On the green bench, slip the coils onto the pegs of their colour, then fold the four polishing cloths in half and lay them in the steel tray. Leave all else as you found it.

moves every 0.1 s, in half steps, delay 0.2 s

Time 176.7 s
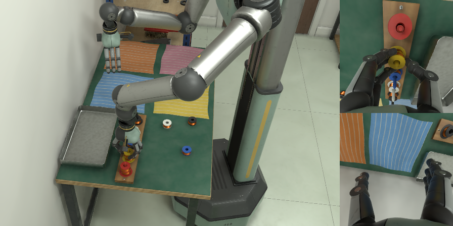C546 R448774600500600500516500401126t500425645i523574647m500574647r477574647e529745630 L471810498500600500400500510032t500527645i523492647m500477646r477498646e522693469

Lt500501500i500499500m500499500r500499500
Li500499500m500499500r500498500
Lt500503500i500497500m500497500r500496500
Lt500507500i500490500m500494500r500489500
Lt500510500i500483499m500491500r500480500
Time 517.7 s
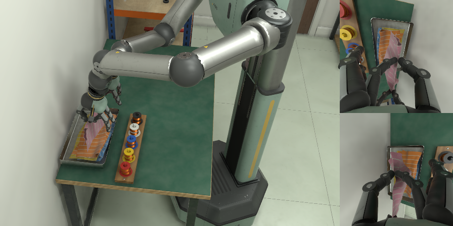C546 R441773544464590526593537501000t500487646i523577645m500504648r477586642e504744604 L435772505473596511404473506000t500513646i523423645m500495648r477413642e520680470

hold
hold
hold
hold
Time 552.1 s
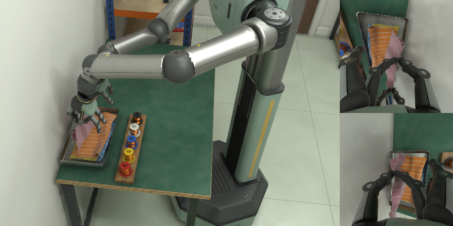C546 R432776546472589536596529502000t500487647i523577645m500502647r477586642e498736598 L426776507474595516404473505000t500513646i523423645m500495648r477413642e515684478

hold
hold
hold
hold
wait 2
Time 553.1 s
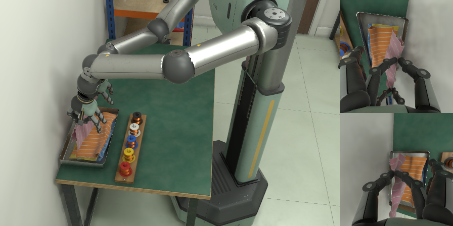C546 R432776546472589536596529502000t500487647i523577645m500502647r477586642e498736598 L426776507474595516404473505000t500513646i523423645m500495648r477413642e515684478

hold
hold
hold
hold
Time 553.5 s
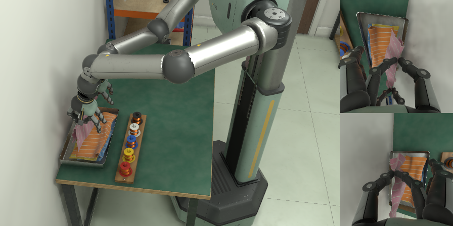C546 R432776546472589536596529502000t500487647i523577645m500502647r477586642e498736598 L426776507474595516404473505000t500513646i523423645m500495648r477413642e515684478

hold
hold
hold
hold
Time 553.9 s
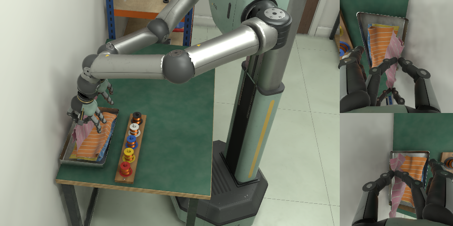C546 R432776546472589536596529502000t500487647i523577645m500502647r477586642e498736598 L426776507474595516404473505000t500513646i523423645m500495648r477413642e515684478

hold
hold
hold
hold
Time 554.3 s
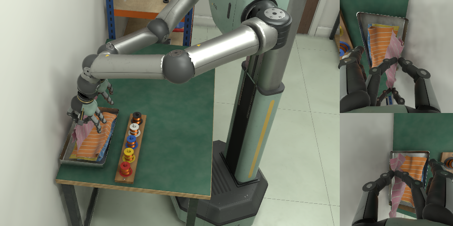C546 R432776546472589536596529502000t500487647i523577645m500502647r477586642e498736598 L426776507474595516404473505000t500513646i523423645m500495648r477413642e515684478

hold
hold
hold
hold
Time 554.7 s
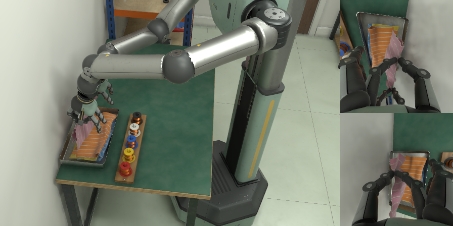C546 R432776546472589536596529502000t500487647i523577645m500502647r477586642e498736598 L426776507474595516404473505000t500513646i523423645m500495648r477413642e515684478

hold
hold
hold
hold
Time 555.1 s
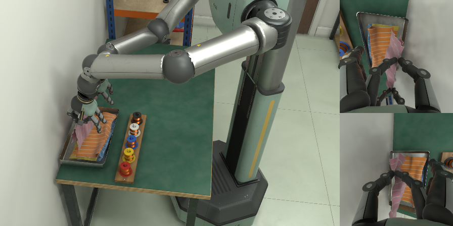C546 R432776546472589536596529502000t500487647i523577645m500502647r477586642e498736598 L426776507474595516404473505000t500513646i523423645m500495648r477413642e515684478

hold
hold
hold
hold
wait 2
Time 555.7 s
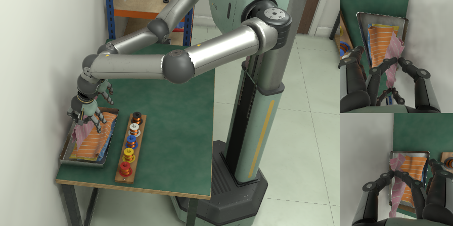C546 R432776546472589536596529502000t500487647i523577645m500502647r477586642e498736598 L426776507474595516404473505000t500513646i523423645m500495648r477413642e515684478

hold
hold
hold
hold
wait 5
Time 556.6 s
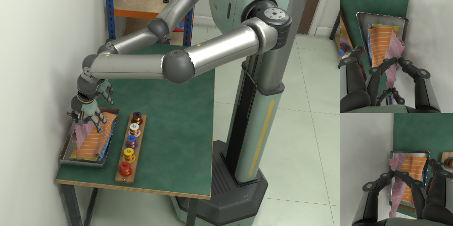C546 R432776546472589536596529502000t500487647i523577645m500502647r477586642e498736598 L426776507474595516404473505000t500513646i523423645m500495648r477413642e515684478

hold
hold
hold
hold
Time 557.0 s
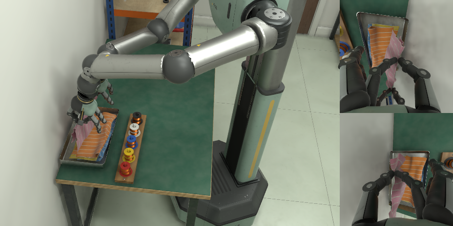C546 R432776546472589536596529502000t500487647i523577645m500502647r477586642e498736598 L426776507474595516404473505000t500513646i523423645m500495648r477413642e515684478

hold
hold
hold
hold
hold
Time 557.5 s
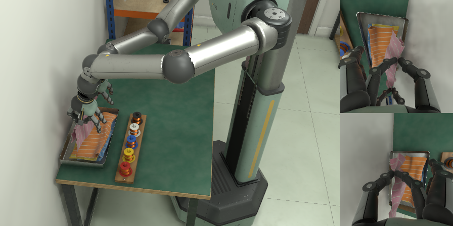C546 R432776546472589536596529502000t500487647i523577645m500502647r477586642e498736598 L426776507474595516404473505000t500513646i523423645m500495648r477413642e515684478

hold
hold
hold
hold
hold
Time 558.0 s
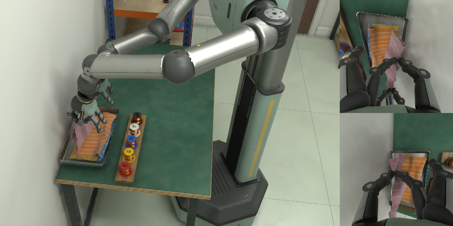C546 R432776546472589536596529502000t500487647i523577645m500502647r477586642e498736598 L426776507474595516404473505000t500513646i523423645m500495648r477413642e515684478

hold
hold
hold
hold
